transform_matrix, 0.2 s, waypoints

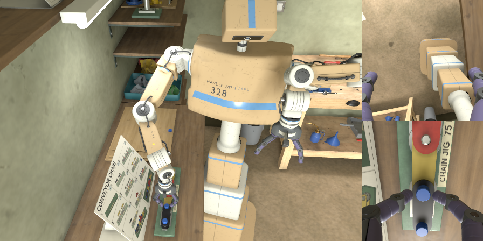R 414 -210 66, 0 0 -100, -21 98 0, 27, tips 0 -22 146, 0 22 147. L 357 202 444, 0 0 -100, 0 -100 0, 126, tips 0 75 146, 0 -74 147. Base. Camera 1121 74 1160, -75 -23 -63, -28 96 0
right matrix: -0.978 -0.208 0.002 0.414 -0.208 0.978 -0.002 -0.210 -0.001 -0.002 -1.000 0.066; gripper: 0.027; thumb: 0.000 -0.022 0.146; index: 0.000 0.022 0.147
left matrix: 1.000 0.000 -0.002 0.357 0.000 -1.000 0.000 0.202 -0.002 0.000 -1.000 0.444; gripper: 0.126; thumb: 0.000 0.075 0.146; index: 0.000 -0.074 0.147
base: 0.000 0.000 0.000

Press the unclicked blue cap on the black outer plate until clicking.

right matrix: -0.978 -0.209 0.001 0.411 -0.209 0.978 -0.001 -0.198 0.000 -0.001 -1.000 0.076; thumb: 0.000 -0.021 0.146
left matrix: 1.000 0.000 -0.003 0.357 0.000 -1.000 0.001 0.201 -0.003 -0.001 -1.000 0.444
